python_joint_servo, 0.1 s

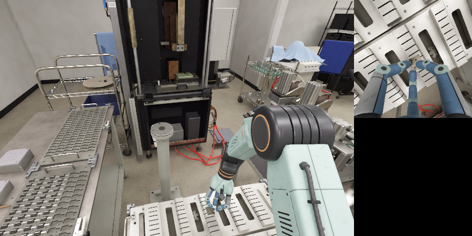R joints 12 38 101 18 50 -55, 425 -41 852, -22 26 -94, 86 51 -6, 16, tips 0 -16 146, 14 8 146, -14 8 146. Torso joints 279. Base. Camera 60 192 1550, 82 -16 -54, -19 -98 0
arm.servo_j([0.204, 0.670, 1.764, 0.307, 0.878, -0.961])
arm.gripper.move(0.016)
arm.move_thumb(0.000, -0.016, 0.146)
arm.move_index(0.014, 0.008, 0.146)
arm.move_middle(-0.014, 0.008, 0.146)
torso.move(0.279)
base.move(0.000, 0.000, 0.000)

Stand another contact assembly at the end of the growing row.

arm.servo_j([0.317, 0.693, 1.784, 0.545, 0.907, -1.268])
arm.gripper.move(0.018)
arm.move_thumb(0.000, -0.016, 0.147)
arm.move_index(0.015, 0.009, 0.147)
arm.move_middle(-0.014, 0.008, 0.147)
